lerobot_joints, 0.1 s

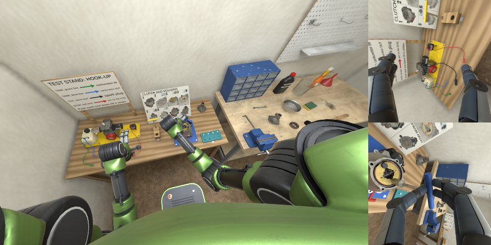R joints -30 8 98 -22 -99 70, 569 -119 1108, 64 -62 -46, 34 -32 89, 8, tips 0 -13 145, 12 12 146, -12 12 145. L joints 4 -18 136 0 -108 0, 447 248 1147, 76 5 -64, -64 -4 -76, 126, tips 0 75 145, 12 -74 147, -12 -74 147. Torso joints 842. Base. Head -12 58. Camera 100 -14 1834, 52 -11 -85, -21 -98 0
{"right_j1.pos": -30.4, "right_j2.pos": 7.8, "right_j3.pos": 97.9, "right_j4.pos": -21.8, "right_j5.pos": -98.9, "right_j6.pos": 69.7, "right_grip.pos": 6, "right_thumb_x.pos": 0.0, "right_thumb_y.pos": -12.9, "right_thumb_z.pos": 144.6, "right_index_x.pos": 11.5, "right_index_y.pos": 11.8, "right_index_z.pos": 145.9, "right_middle_x.pos": -11.5, "right_middle_y.pos": 11.7, "right_middle_z.pos": 145.1, "left_j1.pos": 4.3, "left_j2.pos": -17.7, "left_j3.pos": 136.2, "left_j4.pos": 0.1, "left_j5.pos": -108.5, "left_j6.pos": -0.3, "left_grip.pos": 100, "left_thumb_x.pos": 0.0, "left_thumb_y.pos": 75.2, "left_thumb_z.pos": 145.4, "left_index_x.pos": 11.5, "left_index_y.pos": -74.1, "left_index_z.pos": 146.5, "left_middle_x.pos": -11.5, "left_middle_y.pos": -74.1, "left_middle_z.pos": 146.5, "t1.pos": 842.3, "forward.pos": 0.0, "left.pos": 0.0, "turn_left.pos": 0.0, "pan.pos": -11.9, "tilt.pos": 58.1}

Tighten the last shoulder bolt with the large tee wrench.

{"right_j1.pos": -25.1, "right_j2.pos": 10.2, "right_j3.pos": 98.8, "right_j4.pos": -14.1, "right_j5.pos": -103.1, "right_j6.pos": 64.2, "right_grip.pos": 0, "right_thumb_x.pos": 0.0, "right_thumb_y.pos": 10.9, "right_thumb_z.pos": 132.5, "right_index_x.pos": 11.5, "right_index_y.pos": -8.9, "right_index_z.pos": 136.0, "right_middle_x.pos": -11.5, "right_middle_y.pos": -8.3, "right_middle_z.pos": 135.1, "left_j1.pos": 4.2, "left_j2.pos": -17.8, "left_j3.pos": 136.2, "left_j4.pos": 0.1, "left_j5.pos": -108.4, "left_j6.pos": -0.3, "left_grip.pos": 100, "left_thumb_x.pos": 0.0, "left_thumb_y.pos": 75.2, "left_thumb_z.pos": 145.4, "left_index_x.pos": 11.5, "left_index_y.pos": -74.1, "left_index_z.pos": 146.5, "left_middle_x.pos": -11.5, "left_middle_y.pos": -74.1, "left_middle_z.pos": 146.5, "t1.pos": 842.4, "forward.pos": 0.1, "left.pos": 0.0, "turn_left.pos": 0.0, "pan.pos": -11.9, "tilt.pos": 58.1}
